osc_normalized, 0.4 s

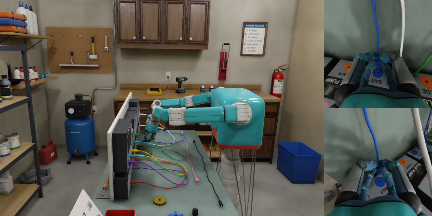R 569 -253 37, 18 64 -74, 64 50 59, 10, tips 0 -8 122, 10 0 123, 0 15 124, -14 0 124. L 548 -11 43, 27 -15 -95, -75 58 -31, 9, tips 0 8 122, 8 0 122, 0 -15 124, -14 0 124. Base. Camera 363 1468 626, 6 -97 -24, -100 -7 2

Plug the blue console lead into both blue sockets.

[0.053, 0.008, 0.022, 0.000, 0.000, 0.000, 1.00, 0.000, 0.000, 0.000, 0.000, 0.000, 0.000, 0.000, 0.000, 0.000, 0.000, 0.000, 0.000, 0.048, 0.004, 0.009, 0.010, 0.014, -0.024, 1.00, 0.000, 0.000, 0.000, 0.000, 0.000, 0.000, 0.000, 0.000, 0.000, 0.000, 0.000, 0.000, 0.000, 0.000, 0.000]
